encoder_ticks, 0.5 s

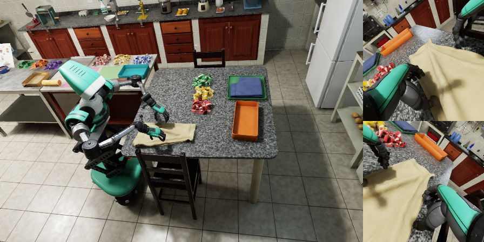R joints 108 53 -102 111 65 -53 58, 562 -115 863, -4 13 -99, 98 22 -1, 69, tips 15 4 125, 21 89 125, 4 89 126, -13 90 122, -27 88 109. L joints 80 47 -71 114 50 -70 59, 547 82 856, -1 -14 -99, -99 16 -1, 69, tips 14 -5 124, 21 -89 126, 3 -89 125, -12 -89 121, -28 -92 108. Torso joints 175. Base. Camera 1069 -1245 2109, -19 71 -68, 98 14 -13
3278,2648,891,3306,2793,1445,2705,69,15,4,125,21,89,125,4,89,126,-13,90,122,-27,88,109,2956,2588,1236,3344,2615,1251,2724,69,14,-5,124,21,-89,126,3,-89,125,-12,-89,121,-28,-92,108,175,0,0,2048

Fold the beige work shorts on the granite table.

3228,2627,857,3323,2677,1462,2821,70,15,4,125,21,89,125,4,88,126,-13,89,122,-28,92,108,2919,2566,1214,3311,2565,1289,2733,69,14,-5,124,21,-90,126,4,-90,125,-12,-89,121,-28,-91,108,176,0,0,2048
